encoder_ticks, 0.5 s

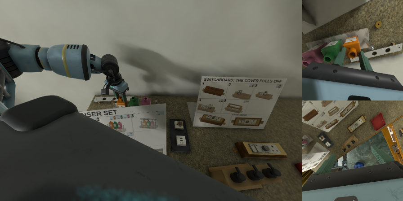R joints -2 139 35 86 135 -97 23, 438 -358 499, 0 0 -100, 0 -100 0, 110. L joints 126 66 -123 115 -90 72 42, 418 353 142, 0 -1 -100, 7 100 -1, 40. Torso joints 470. Base. Head 25 50. Camera 141 33 584, 58 27 -77, 42 -91 0
2028,3627,2451,3031,3583,943,2315,110,3486,2798,650,3351,1030,2870,2531,40,470,0,0,2048,2333,2618

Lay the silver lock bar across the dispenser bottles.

2028,3627,2451,3031,3583,943,2315,110,3511,2812,668,3345,1054,2909,2467,62,470,0,0,2048,2333,2618
